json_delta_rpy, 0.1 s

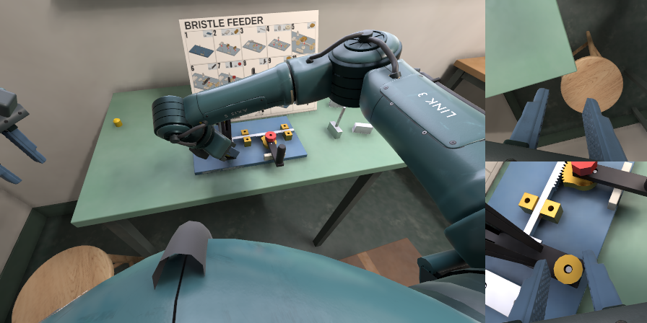R 481 -60 863, 34 -49 -81, -83 -56 -1, 34. L 401 300 982, 0 0 -100, -86 51 0, 36. Base. Head -12 50. Camera 105 -16 1260, 63 -13 -77, -21 -98 0

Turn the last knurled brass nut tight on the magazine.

{"right": {"position": {"x": -0.4, "y": -0.2, "z": -0.5}, "rotation": {"roll": -0.2, "pitch": 0.0, "yaw": -0.2}, "grip": 0.34}}
